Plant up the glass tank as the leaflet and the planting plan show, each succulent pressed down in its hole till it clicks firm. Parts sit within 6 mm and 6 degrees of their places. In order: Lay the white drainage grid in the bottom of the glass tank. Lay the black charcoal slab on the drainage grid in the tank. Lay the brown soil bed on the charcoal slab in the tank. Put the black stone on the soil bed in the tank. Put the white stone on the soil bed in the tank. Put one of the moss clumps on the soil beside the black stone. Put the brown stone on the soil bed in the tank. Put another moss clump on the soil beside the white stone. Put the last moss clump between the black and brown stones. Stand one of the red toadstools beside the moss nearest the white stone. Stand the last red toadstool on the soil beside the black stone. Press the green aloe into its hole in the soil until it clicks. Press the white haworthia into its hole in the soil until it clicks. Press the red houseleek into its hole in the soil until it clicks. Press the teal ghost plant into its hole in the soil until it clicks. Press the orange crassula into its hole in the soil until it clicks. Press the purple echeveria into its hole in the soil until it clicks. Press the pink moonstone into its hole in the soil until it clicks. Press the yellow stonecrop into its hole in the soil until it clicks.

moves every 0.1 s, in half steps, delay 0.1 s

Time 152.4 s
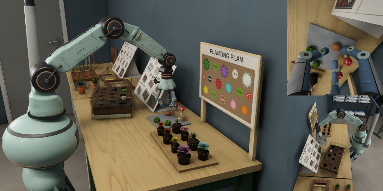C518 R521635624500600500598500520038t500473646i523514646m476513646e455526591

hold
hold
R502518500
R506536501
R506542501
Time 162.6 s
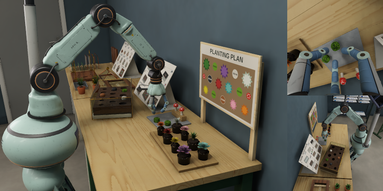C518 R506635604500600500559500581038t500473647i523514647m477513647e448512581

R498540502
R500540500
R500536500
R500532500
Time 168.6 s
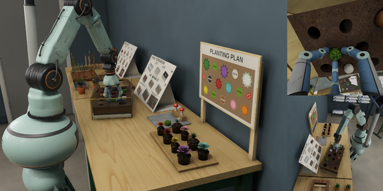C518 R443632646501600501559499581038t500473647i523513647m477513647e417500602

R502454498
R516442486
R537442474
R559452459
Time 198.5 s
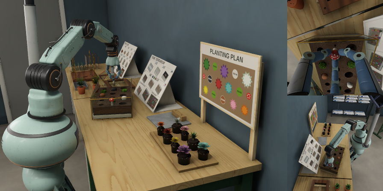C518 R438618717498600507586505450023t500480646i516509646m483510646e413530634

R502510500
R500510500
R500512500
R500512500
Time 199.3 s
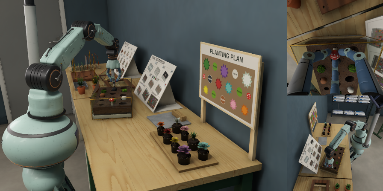C518 R438623717498600508586506450023t500480646i516509646m483510646e414532634

R500510500
R500510500m509494496
R500510500
R500510500
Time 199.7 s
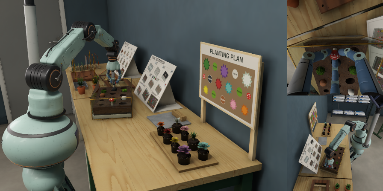C518 R438625717498600508586506450023t500480646i516509646m483510646e414533635

R500506500
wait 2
Rt500506498i493496497m507496497
Rt500502499i498499499m502499499
Rt500499500i501501500m499501500
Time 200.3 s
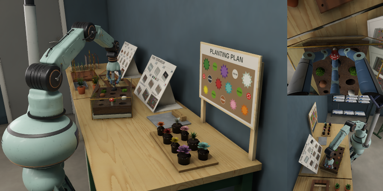C518 R438626717498600508586506450023t500480646i516509646m482510646e414533635

Rt500497500i503502500m497502500
Rt500496500i503502500m497502500
hold
R500500500i503502500
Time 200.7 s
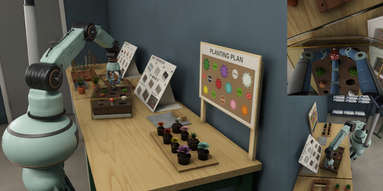C518 R438626717498600508586506450030t500477646i519511646m480512646e414534635

Rt500499500
Ri502501500
Rt500499500m499500500
Rm499501501
Ri501500500
hold
R500494500
R500476498
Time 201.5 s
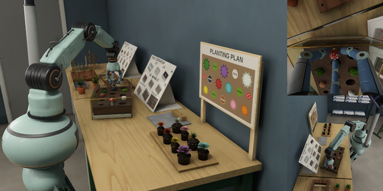C518 R438626717498600508586506450035t500475646i522513646m478513647e414534635

R503458492t500499500
R515456470500498498500
R531468446498496500500t500499500i501501500m499500500
R543476424498494500500
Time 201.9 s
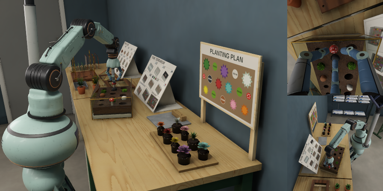C518 R440619714499600508587505450036t500474646i522513646m478513647e414528632

R549484409498494500500t500499500i502501500m498501500
R552488403498494500500
R552492403498494500500t500498500i502501500
R552494405498494500500i501501500
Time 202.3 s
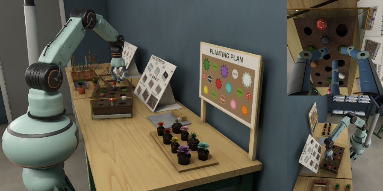C518 R450616695499600508589505454038t500473646i524514646m476514647e418515620

R552494405498494500500t500498500i501501500m499501500
R552496403498494500500
R552498403496494499500t500498500i501501500m498501500
R554500403496494499500t500499500
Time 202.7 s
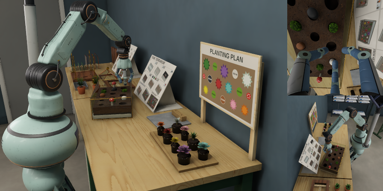C518 R461615675499600507591504458042t500471646i525514647m475514647e423507608

R552500405498494500500t500499500i502501500m498501500
R552500405498494500500t500499500
R552500403496494499500t500498500
R552502403496494499500
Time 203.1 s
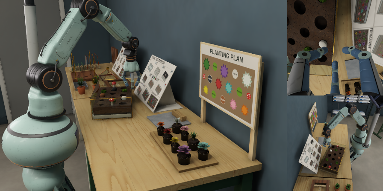C518 R473615654499600506593504463045t500470646i526515647m473515647e427502598

R552502405498494500500i501501500m499501500
R552504405498494500500t500499500
R552502405498494498500t500499500i502501500m498501500
R552504401498494498500t500499500
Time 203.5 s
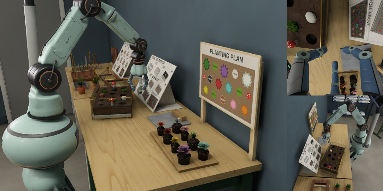C518 R484615633498600505594503467048t500468646i527516647m473516647e431500589

R552504403498494500500t500498500i502501500
R552504403496494499500
R552504405t500498500m499501500
R552504405498496498500
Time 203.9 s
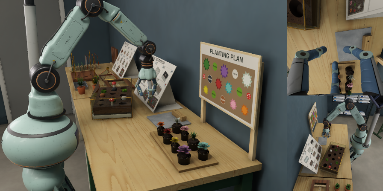C518 R496616611499600504596502471051t500466646i529517647m471517647e436500580

R552506405498494498500t500499500i501501500m498501500
R552506403496494499500
R552506405496494499500t500499500i502501500
R552506405498494498500t500499500
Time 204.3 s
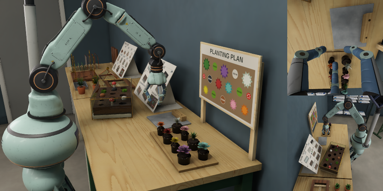C518 R507617590499600503597501475054t500465646i530518647m470518647e442503571

R552508405498494498500t500498500i502501500m498501500
R552508403498494500500
R552508403498494500500t500498500
R550508405498494498500
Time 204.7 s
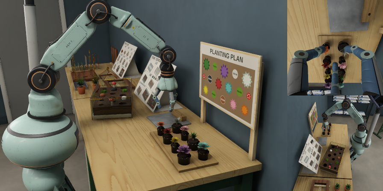C518 R519619569499600502598501480058t500463647i532519647m468518647e448508563

R550508403498494498500t500498500i501501500m499501500
R552508403498494498500t500499500
R552510405496494497500t500499500i502501500m498501500
R550512407496494497500t500499500
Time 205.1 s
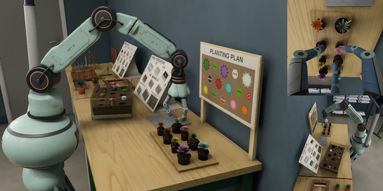C518 R530620549500600501599500484060t500461647i533519647m467519647e455515553

R546514414498494500500
R537514431
R523512455498498498500
R512506478
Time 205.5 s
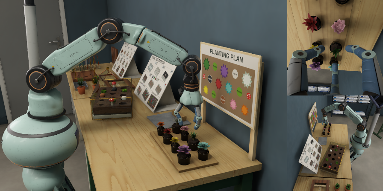C518 R540623530500600500599500488063t500461647i534520647m466520647e462526544

hold
hold
R500502502
R502514502
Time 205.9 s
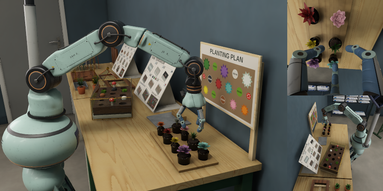C518 R542624528501600500599499489063t500461647i534520647m466520647e463528543

R501528504
R502536502
R502534500
R500530500
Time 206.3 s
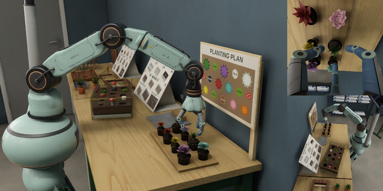C518 R542629528501600500599499489063t500461647i534520647m466520647e464530543

R500526502
R500516502
hold
hold
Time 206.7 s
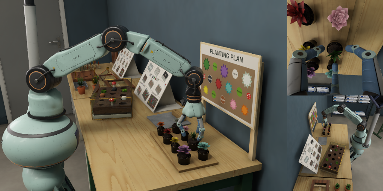C518 R542634528501600500599499489063t500461647i534520647m466520647e466533543

Rt500506500i495497500m506497500
Rt500501500i498499500m503498499
Rt500506499i491495498m509495498
Rt500505500i496497500m505497500
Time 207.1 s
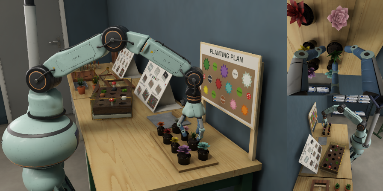C518 R542634528501600500599499489057t500463647i531518647m469518647e466533543

Rt500502500i500499500m500500501
Rt500505499i493496498m507496498
Rt500511497i485491495m515491494
Rt500515495i480488492m521488491
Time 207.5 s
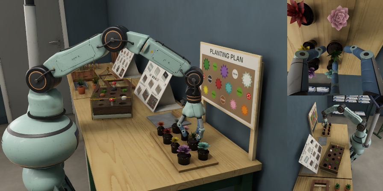C518 R542634528501600500599499489054t500465647i530518646m470517647e466533543

Rt500515495
Ri481490493
Rm519490492
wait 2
R500478500
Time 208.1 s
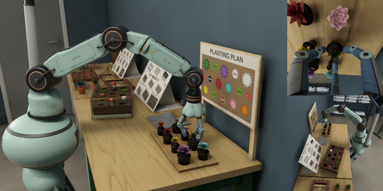C518 R542634528501600500599499489052t500466646i529517646m471517646e466533543

R500456500
R495444507
R491442519
R480442545500502500500
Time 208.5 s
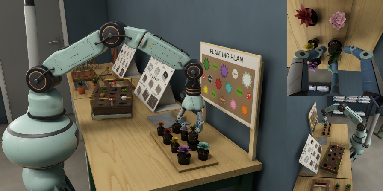C518 R541625529501600500599499489052t500466646i529517646m471517646e463529543

R468446570500504502500
R460454585500504502500
R457462588
R457468590502504500500
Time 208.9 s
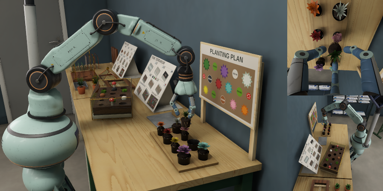C518 R534614545501600499599499486052t500466646i529517646m471517646e457517550

R456472594
R456476594500504502500
R456478594500504502500
R456480594502504500500
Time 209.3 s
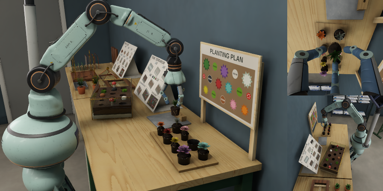C518 R525608565501600499599499483052t500466646i529517646m471517646e448507560

R456480594502504500500
R456482596
R456484596500504502500
R456486594
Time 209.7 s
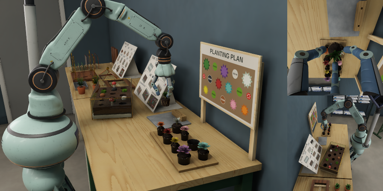C518 R515605585501600499598498481052t500466646i529517646m471517646e441501568

R456486596502504500500
R456488594502504500500
R456490594
R454490596502504502500
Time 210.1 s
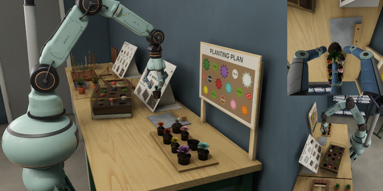C518 R505602606501600499598498478052t500466646i529517646m471517646e435499576

R454492596
R454492596502504500500
R454494596
R456494596500504500500
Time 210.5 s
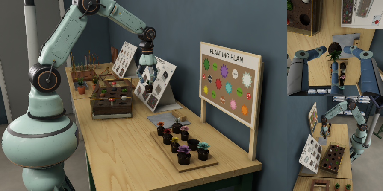C518 R495600627501600500597499475052t500466646i529517646m471517646e431498584

R456496596
R454498598502504500500
R454500596
R456500596502504500500
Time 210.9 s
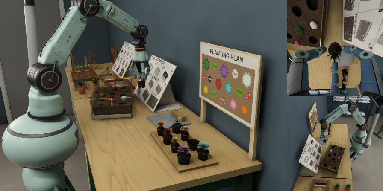C518 R485599648501600500596499473052t500466646i529517646m471517646e428500593

R456502594
R456504594502504502500
R454506596
R454508596500504500500
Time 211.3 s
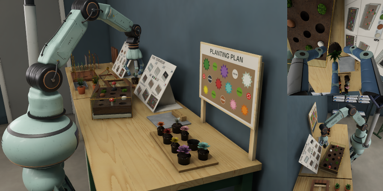C518 R475600668501600500595500470052t500466646i529517646m471517646e426505603

R454510594
R456514596502504500500
R456516594502504500500
R457522592
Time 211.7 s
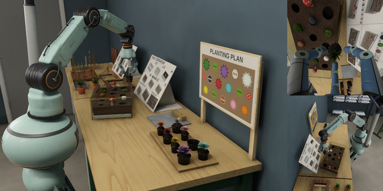C518 R465602689501600500594499467052t500466646i529517646m471517646e424514616

R457530592502502500500
R460542583502504500500
R466550573502504500500
R478550549
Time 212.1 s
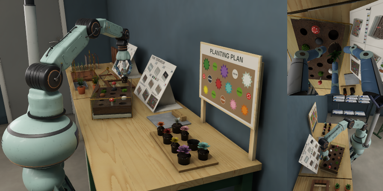C518 R456609708500600500594499465052t500466646i529517646m471517646e421529629

R488542524502502500500
R497524508
hold
hold
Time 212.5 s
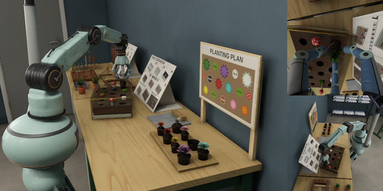C518 R454617713500600500593500464052t500466646i529517646m471517646e420539635

hold
R502514502
R504526503500500498500
R504532503
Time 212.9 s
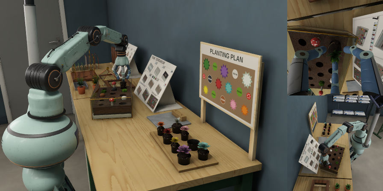C518 R454619713500600501593500464052t500466646i529517646m471517646e420539635

R500532500
R500532500
R500528500
R500522500
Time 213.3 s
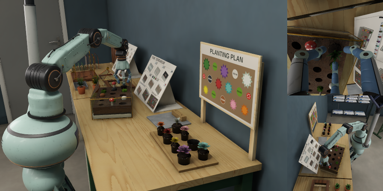C518 R455626714501600501593499464052t500466646i529517646m471517646e421542636

R500520500
R502518500
R502520500
R502522500
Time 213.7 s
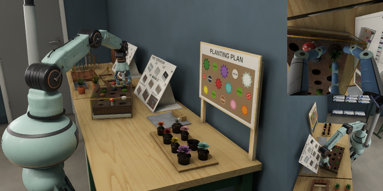C518 R454628714502600502593499464051t500466646i529517646m471517646e421543636

R502522500
R502516498
R502508498
R504500499
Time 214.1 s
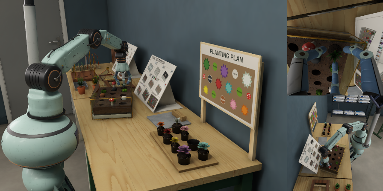C518 R454628714502600502593499464051t500466646i529516646m471517645e421543636

R505496497
R505496497
hold
hold
R500500500500500500500
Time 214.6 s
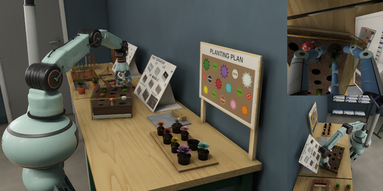C518 R454628714502600501593499464051t500465646i529516646m471516646e421542636

hold
hold
hold
R500500500500500500500
hold
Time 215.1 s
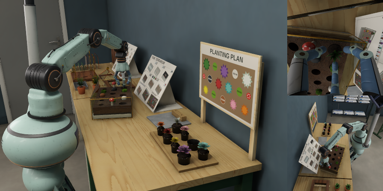C518 R454628714502600501594499465051t500465646i529517646m471516646e421542636

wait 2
Rt500510497i487492495m514492495
R502498498498502502500t500503499i496498499m504498499
R504496499t500499500i501501500m499501500
R504498499500502502500t500498500i501502500m498501500
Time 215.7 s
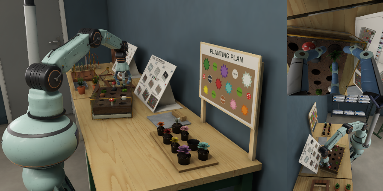C518 R454628713502600501593499464052t500465646i529516646m471517646e421542636

R502498498500502502500i501502500
hold
hold
hold
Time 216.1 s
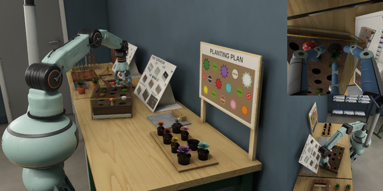C518 R454627713501600501593499464056t500463646i530516647m469518646e421543636

R502476498i501503499
R505454495500498500500
R514444474500494500500t500501500i500503499
R526450450500490502500i501501500
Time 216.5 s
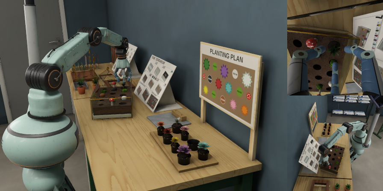C518 R455621712501600501594499465057t500463646i531519646m469518646e421540635

R538460427500488502500t500500501m499501500
R544472414500486500500i502500501
R547482408498484500500m499501501
R550488407498484500500t500499500m498501501
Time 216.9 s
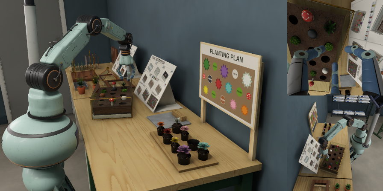C518 R464613696501600501597499474058t500463647i532519646m468518646e424525625

R550492405498484500500
R550494405498484500500
R548498406500486500500
R548500406500486500500
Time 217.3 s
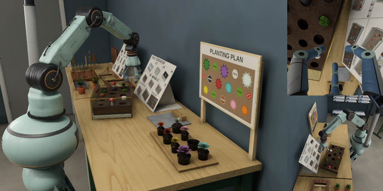C518 R474612676501600501599499486060t500462647i533519647m467519647e428514613

R550502405498484500500
R550502405498484500500t500499500i501500500
R550504405498486500500
R548506406498486500500
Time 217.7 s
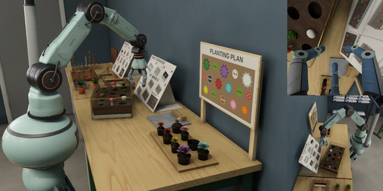C518 R485612655501600501600499498061t500462647i533519647m467519647e431508602

R548506406498484500500
R548506406498484500500
R548506406500486500500
R550508407500486500500
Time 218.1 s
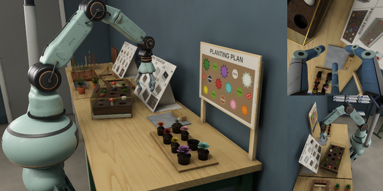C518 R496614634501600500600499510061t500461647i534519647m467519647e436506593

R550510407498484500500
R548512406498484500500
R548510406498484500500
R548510406498486500500
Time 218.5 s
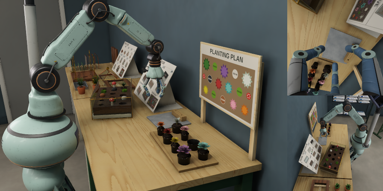C518 R507616614501600501598499521061t500461647i534519647m467519647e441506584

R548512406498486500500
R548512406500484498500t500499500m499501500
R548514406500484498500
R548516406498484500500
